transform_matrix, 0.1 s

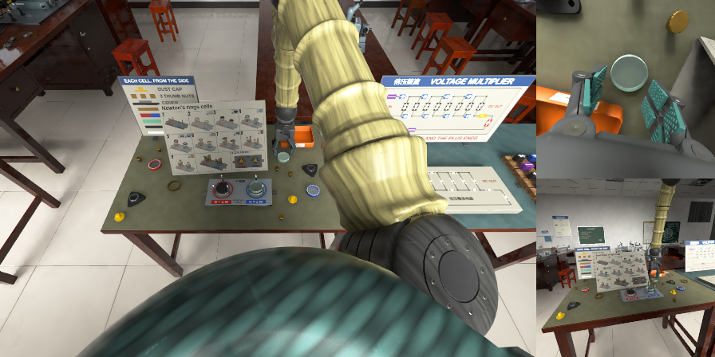R 665 -570 19, -1 0 -100, 61 79 0, 66. Base. Head -38 54. Camera 109 -46 833, 47 -36 -81, -62 -79 0
matrix: -0.795 0.607 -0.007 0.665 0.607 0.795 0.002 -0.570 0.007 -0.003 -1.000 0.019; gripper: 0.066
base: 0.000 0.000 0.000
head: -0.663 0.937

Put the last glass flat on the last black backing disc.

matrix: -0.795 0.607 -0.004 0.665 0.607 0.795 0.000 -0.571 0.004 -0.002 -1.000 0.006
